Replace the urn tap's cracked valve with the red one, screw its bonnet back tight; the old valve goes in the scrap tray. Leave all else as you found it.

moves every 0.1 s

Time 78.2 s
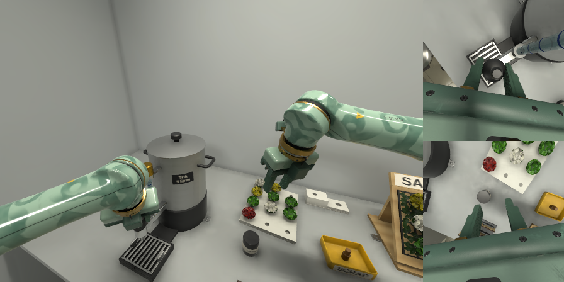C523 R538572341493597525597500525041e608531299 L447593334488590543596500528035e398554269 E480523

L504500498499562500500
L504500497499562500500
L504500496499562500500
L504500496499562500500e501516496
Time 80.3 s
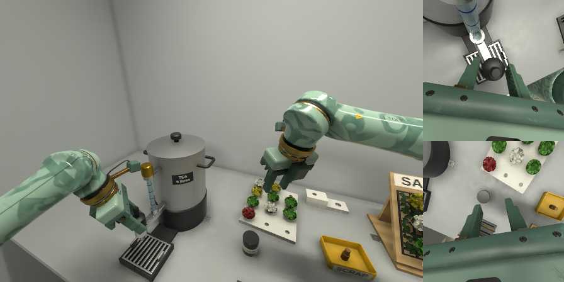C523 R538572341493597525597500525041e608531299 L448593333535590526560500420046e392567261 E480523

L498499501501439500500
L497499501501439500500e503484508
L497498500500439499500
L497498500500438499500
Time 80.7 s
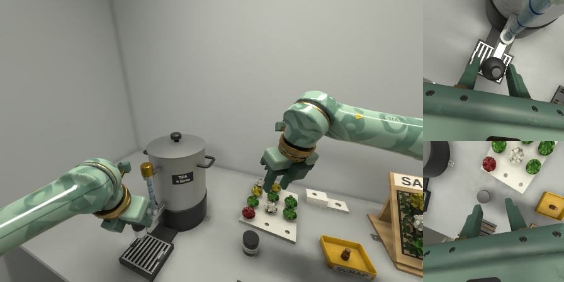C523 R538572341493597525597500525041e608531299 L448593333502590544600500495046e392560264 E480523

L497498500500438500500
L497499499500439501500
L497498499501444501500
L498498498501452500478
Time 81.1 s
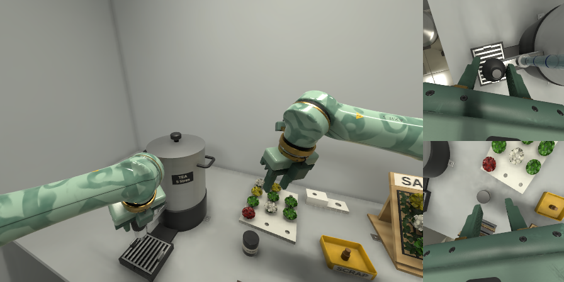C523 R538572341493597525597500525041e607531299 L446593333468590530569500573046e405545274 E480523

L499498498501471500500e520486508
L500499499500492500500
L501499500500517500500
L502499500500538500500
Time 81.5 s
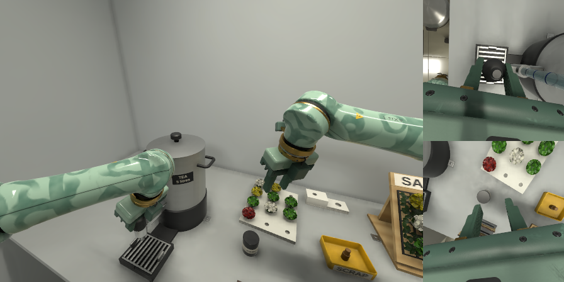C523 R538572341493597525597500525041e607531299 L446593333464590525556500583035e409543275 E480523

L503500500499552499500
L503500499499559499500
L504500498499561500500
L504500497499562500500
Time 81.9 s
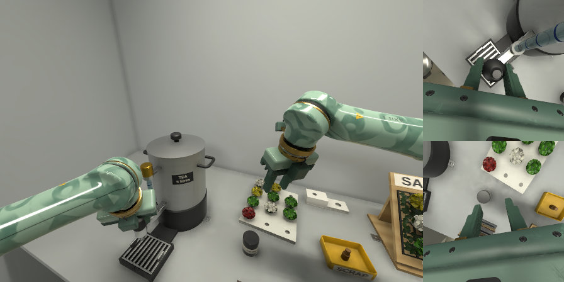C523 R538572341493597525597500525041e608531299 L447593334493590544599500517035e395557266 E480523

L504500497499562500500
L504500496499562500500e492523487
L503500496499562500500e501517496
L503500495499562501500e509509505
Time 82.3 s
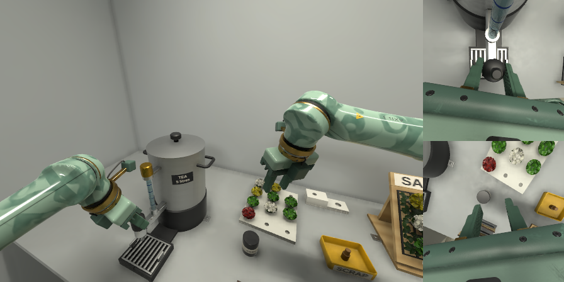C523 R538572341493597525597500525041e608531299 L448593333529590533575500434035e390567260 E480523

L502500495500562500500
L502500496500561500500
L501500496500556500500
L501500497500548500500
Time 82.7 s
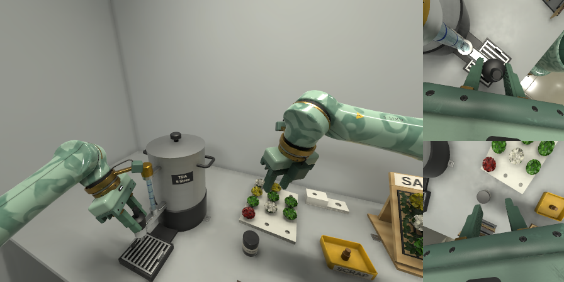C523 R538572341493597525597500525041e608531299 L449593332544590499498500400035e399564268 E480523

L500500498500529500500
hold
hold
hold
